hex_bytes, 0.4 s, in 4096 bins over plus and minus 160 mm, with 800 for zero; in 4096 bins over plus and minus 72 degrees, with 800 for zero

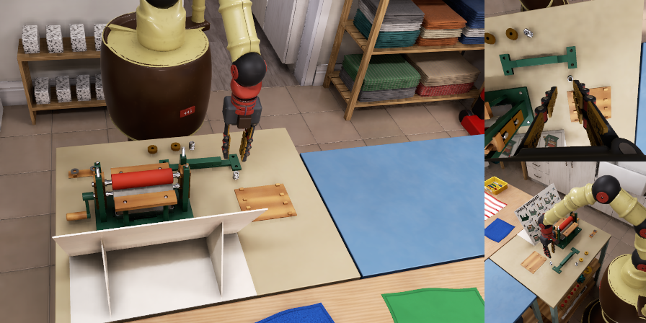R 78 901 1017, -2 100 6, 98 1 17, 35. Base. Camera 1017, 7 68 73, 99 -11 0

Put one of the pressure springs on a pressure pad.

8558AEA547FA7BE819BCB800800800
